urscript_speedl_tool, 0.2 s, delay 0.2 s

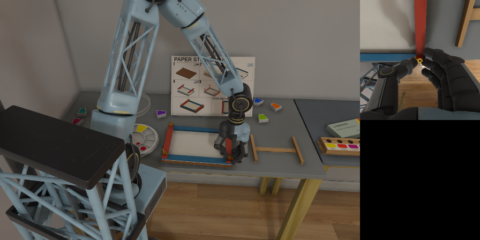R 201 796 780, -1 100 1, 99 1 -16, 11, tips 0 -18 176, 30 16 178, 0 16 178, -30 16 178. Base. Camera 864, 0 62 78, 100 0 0

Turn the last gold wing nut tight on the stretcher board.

speedl(in_tool([0.001, -0.001, 0.003, -0.02, -0.03, 1.90]), a=5)
rq_move(239)
set_thumb([0.000, 0.000, 0.000])
set_index([0.000, 0.000, 0.000])
set_middle([0.000, 0.000, 0.000])
set_ring([0.000, 0.000, 0.000])
set_base([0.000, 0.000, 0.00])
